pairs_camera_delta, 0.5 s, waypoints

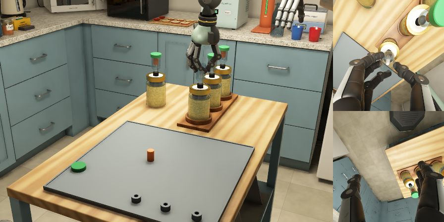R 467 -332 1472, -1 92 40, -67 29 -69, 126, tips 0 -75 145, 23 74 147, 0 74 147, -23 74 147. L 122 -147 1340, -6 90 43, 97 -5 23, 26, tips 0 20 144, 23 -18 147, 0 -23 147, -23 2 142. Base. Camera 615, 1 -92 -40

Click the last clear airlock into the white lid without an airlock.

R: position x=+0 y=+0 z=+0 rotation rx=+0.0 ry=+0.0 rz=+0.0 | L: position x=+0 y=+0 z=+0 rotation rx=+0.0 ry=+0.0 rz=-0.1 grip=+83 thumb thumb_x=+0 thumb_y=+47 thumb_z=+4 index index_x=+0 index_y=-71 index_z=-9 middle middle_x=+0 middle_y=-44 middle_z=+2 ring ring_x=+0 ring_y=-88 ring_z=-3 | base forward=+0 left=+0 turn_left=+0.0
